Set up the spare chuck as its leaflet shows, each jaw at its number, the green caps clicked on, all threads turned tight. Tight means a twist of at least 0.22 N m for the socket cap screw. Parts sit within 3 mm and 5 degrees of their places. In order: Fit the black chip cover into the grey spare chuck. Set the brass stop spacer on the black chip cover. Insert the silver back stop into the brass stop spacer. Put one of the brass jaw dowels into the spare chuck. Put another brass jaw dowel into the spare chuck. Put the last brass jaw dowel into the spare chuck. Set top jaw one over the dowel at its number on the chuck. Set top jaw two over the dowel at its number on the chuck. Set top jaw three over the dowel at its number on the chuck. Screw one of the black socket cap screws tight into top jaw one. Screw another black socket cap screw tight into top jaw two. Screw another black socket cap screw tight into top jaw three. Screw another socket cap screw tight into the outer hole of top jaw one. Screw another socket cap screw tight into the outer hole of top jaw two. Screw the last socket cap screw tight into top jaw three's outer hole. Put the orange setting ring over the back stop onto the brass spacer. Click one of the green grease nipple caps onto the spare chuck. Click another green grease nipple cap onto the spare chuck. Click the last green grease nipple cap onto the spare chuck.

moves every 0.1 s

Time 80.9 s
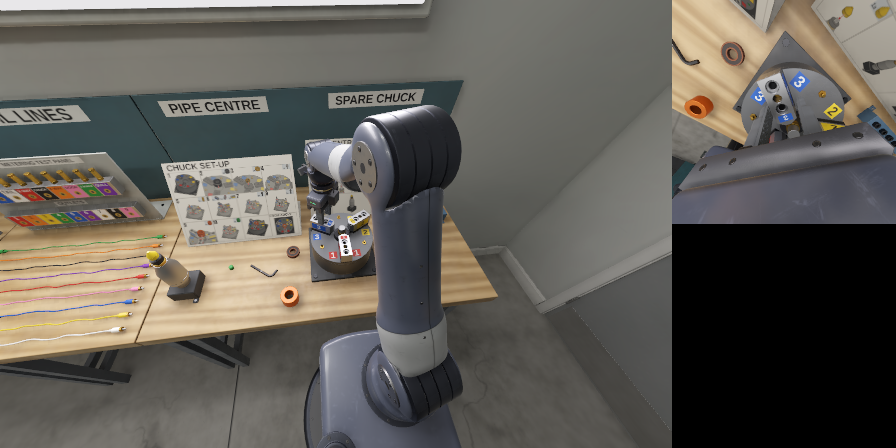C550 R489640372500600500549500587033e516539304 E495550

R542492518500538500500
R552498522500545500500
R555503524500547500500
R555507524500548499500
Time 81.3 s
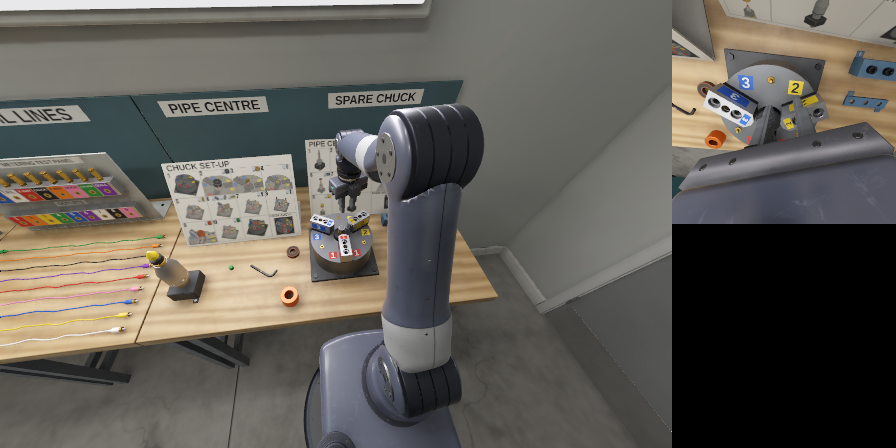C550 R509639381499600500591501542028e524540308 E495550

R555511523500548499500
R554515522500548499500
R554519522501548499500
R550523520501547499500
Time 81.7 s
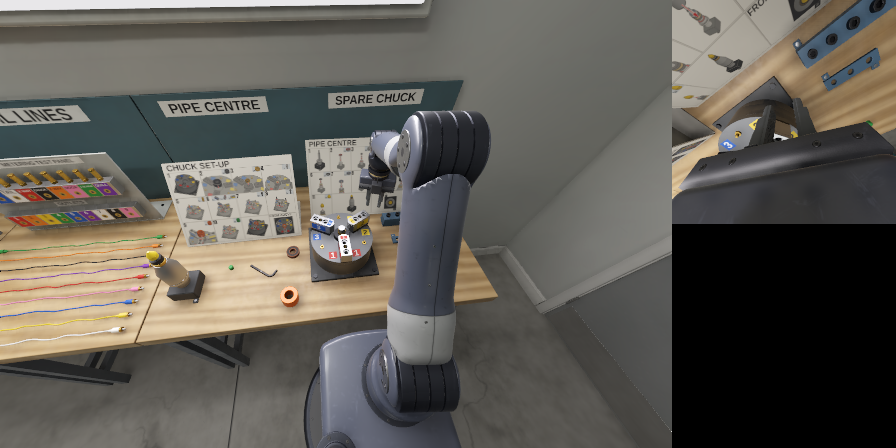C550 R530644390500600499598500478028e533545317 E495550

R544527517500545500500
R534527513500538500500
R521525508501528499500
R508516502501516499500
